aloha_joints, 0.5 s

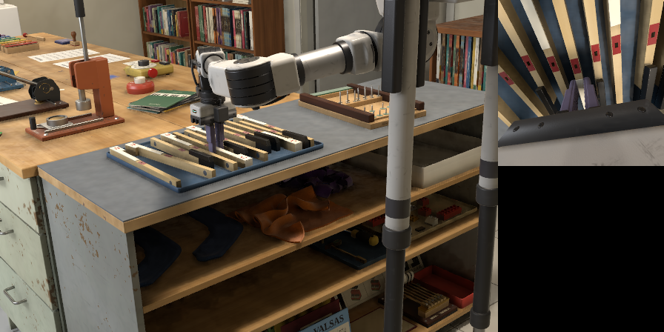R joints -81 83 95 107 98 88 153, 670 218 30, 0 1 -100, 0 -100 -1, 12. Torso joints 639. Camera -723 1136 573, 76 -56 -34, -61 -79 -5
[-1.406, 1.453, 1.652, 1.862, 1.711, 1.532, 2.678, 0.11, 0.639]

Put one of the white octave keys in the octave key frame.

[-1.402, 1.499, 1.563, 1.886, 1.640, 1.604, 2.660, 0.00, 0.640]
